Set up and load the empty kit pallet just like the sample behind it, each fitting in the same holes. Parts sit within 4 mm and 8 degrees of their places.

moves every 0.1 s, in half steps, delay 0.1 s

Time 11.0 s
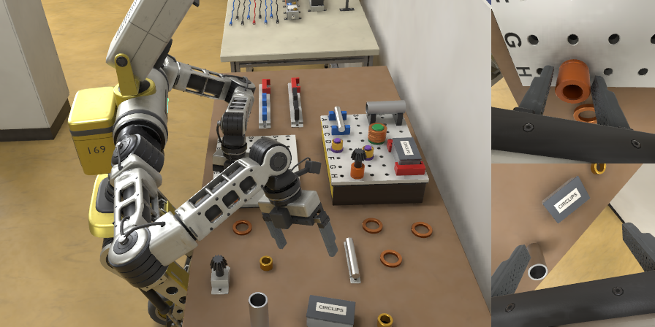C538 R520692423530594483578466447110e445666400 L479740519494598480596500472046e484702600

L500492500
L500476500
L500458500
L500448500
L507454518502500500500
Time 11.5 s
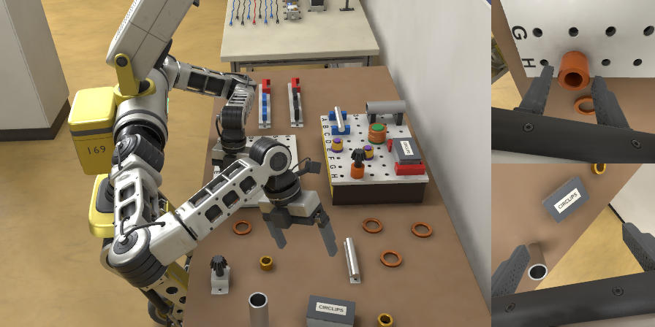C538 R520692423530594483578466447110e445666400 L479733519494598480596500472046e485700599

L516474545504498500500
L528488581506496498490
L538494608508494498500
L545494626510494497500e464458610
L547494630512494497500e456452609
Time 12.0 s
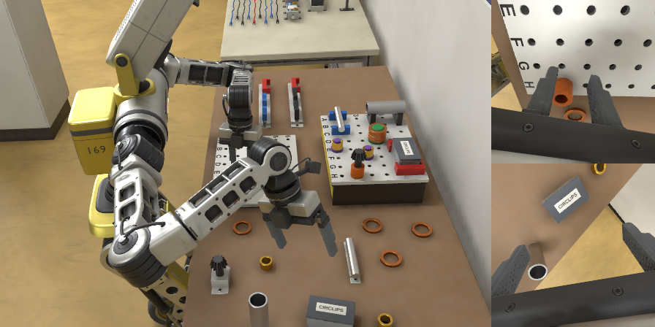C538 R520692423530594483578466447110e445666400 L485728538496599485597500475036e483695612

L547492630510494497500
L545494630510494499500
L545496632512494499500
L547496632512494497500
L547496630512492497500
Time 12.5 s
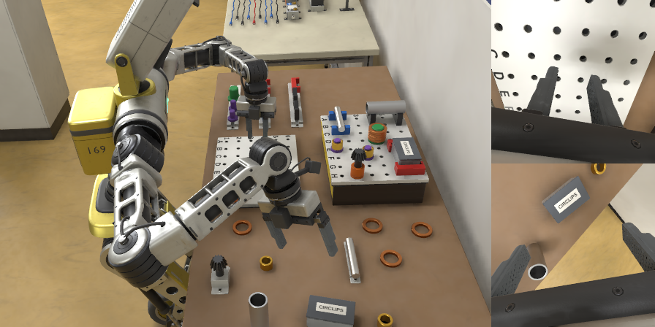C538 R520692423530594483578466447110e445667400 L498726573499600494598500481036e467685638

L547496630512492497500
L547498632512494497500
L545498632512494497500
L545498630510494499500
L547500630510492499500
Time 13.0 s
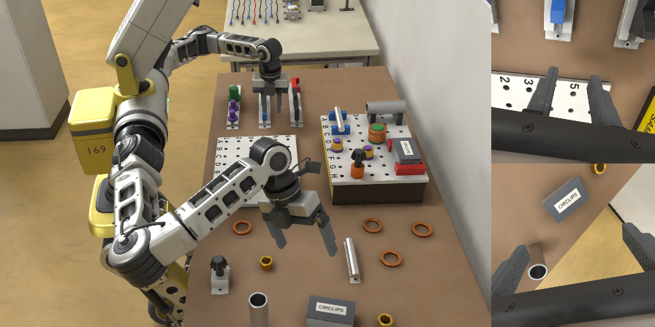C538 R520692423530594483578466447110e445667400 L510725609501600504599500487036e453680649

L547502630512492499500
L547502632512494497500
L547502630512494497500
L547504630512494497500
L547510626512494499500
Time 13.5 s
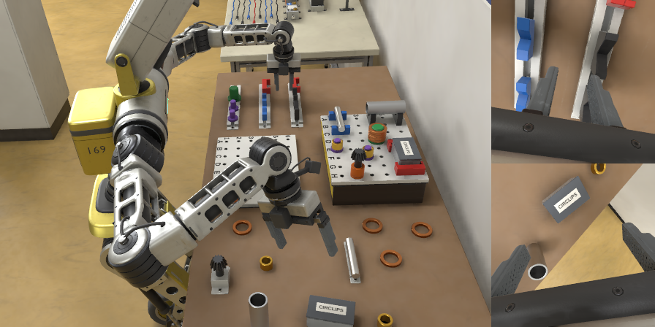C538 R520692423530594483578466447110e445667400 L522725644501599513600500494036e451678651

L545514622512494499500
L537516600510496497500
L525520565508498498500
L516518533
hold
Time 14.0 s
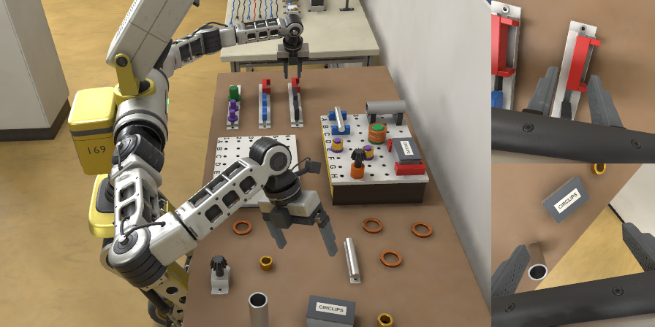C538 R520692423530594483578466447110e445666400 L530729669500598520600500498036e459678646

hold
hold
hold
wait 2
L502500500
hold
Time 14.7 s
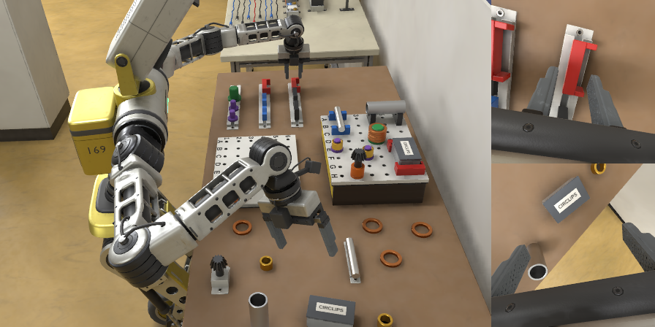C538 R520692423530594483578466447110e445666400 L531730671501598521600500498036e460678645

hold
hold
L500512502500498500500
L500528504
L500542506
L502544508
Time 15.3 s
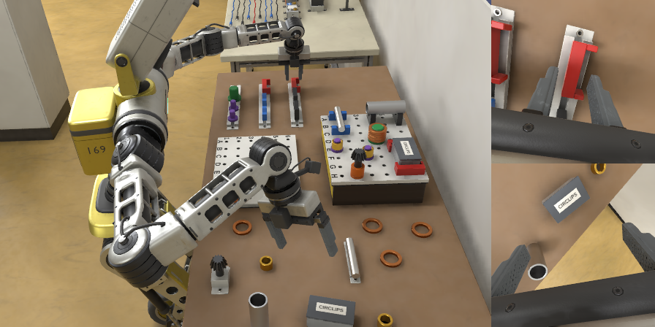C538 R520692423530594483578466447110e445666400 L531733671500598521600500499036e460679645

L500534508
L500520504500500500464
L500510502
hold
hold
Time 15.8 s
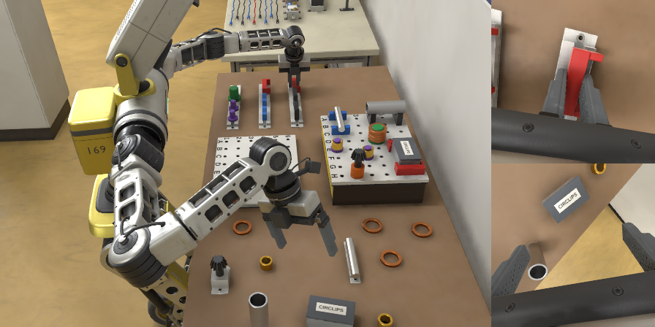C538 R520692423530594483578466447110e445666400 L532740673501598521600500499016e462682643

L500500500
L500486500
L498466496
L497440482500494500500
L494426458500488500500
L492430422500478500500
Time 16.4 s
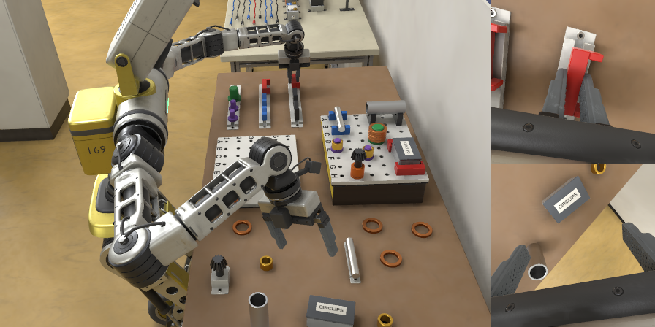C538 R520692423530594483578466447110e445667400 L531734671500598521600500500016e460679645

L486444393500468500500
L483462373500462502500
L483476365498460502500
L483488361498460500500e527496483
L483496361498460500500e529484480
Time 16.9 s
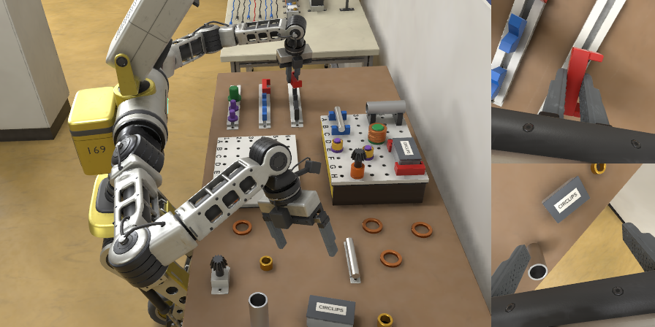C538 R520692423530594483578466447110e445666400 L528720643494598521596500528016e461677645

L483500361498458500500e539468474
L482506359498458502500e542464468
L482510359498458502500e548466459
L483512361500460500500e550480453
L483512361500460500500e551500443
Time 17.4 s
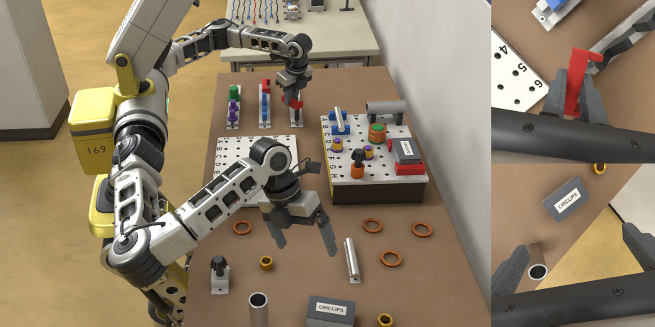C538 R520692423530594483578466447110e445666400 L523721606487598517579500562016e471670637

L483516361498460500500e551512437
L483518363498460500500e550512429
L483520363498460500500
L485522363500458500500
L485522363500458500500
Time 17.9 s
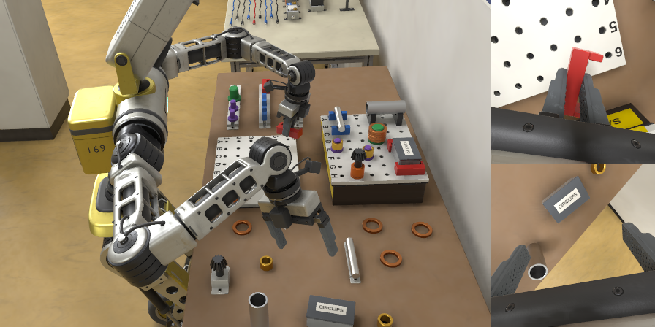C538 R520692423530594483578466447110e444666400 L519725569482598511551500586016e484672620

L483524365500460500500
L483524365498462498500
L485526371498462498500
L488524380500464500500
L489522410500474500500
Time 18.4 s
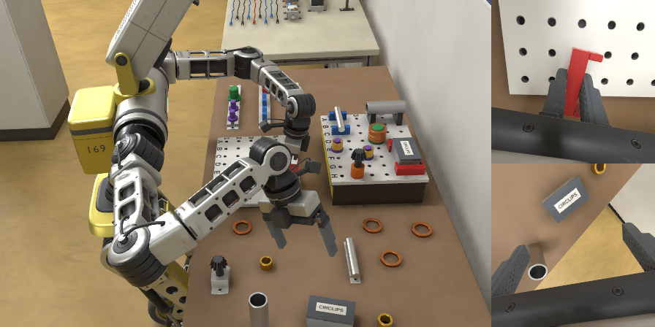C538 R520692423530594483578466447110e444666400 L515731532479598504517500599016e492677594

L493516442500484498500
L499508476498492498500
hold
hold
L500498500
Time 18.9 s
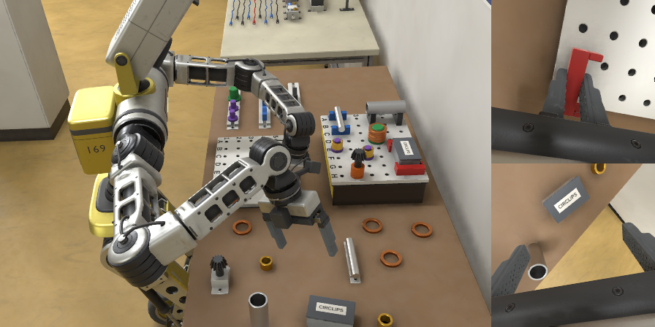C538 R520692423530594483578466447110e444666400 L513735518479598500502500600016e493679583

L500500500
L500508500502498500500
L500516502502498502500
L500520502
L500520500
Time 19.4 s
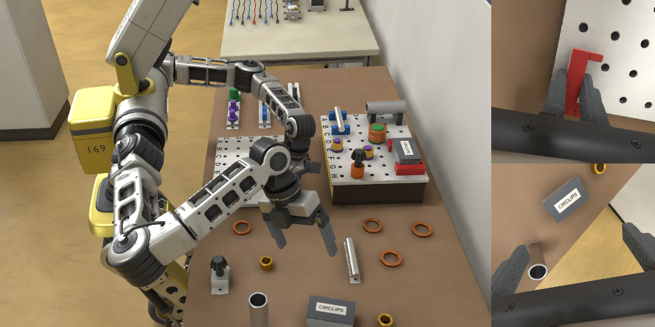C538 R520692423530594483578466447110e444666400 L513737519478598501502499600016e493680583

L500516500
L500512500
hold
L500506500
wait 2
L500506500500500502510
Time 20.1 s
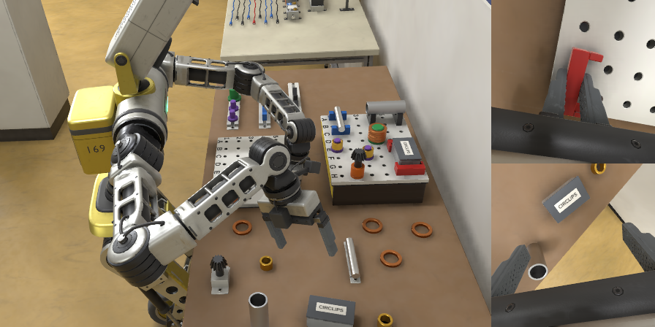C538 R520692423530594483578465447110e444666400 L513740519479598501502500600016e492681583

hold
L500504500
hold
L500490500
L500474500
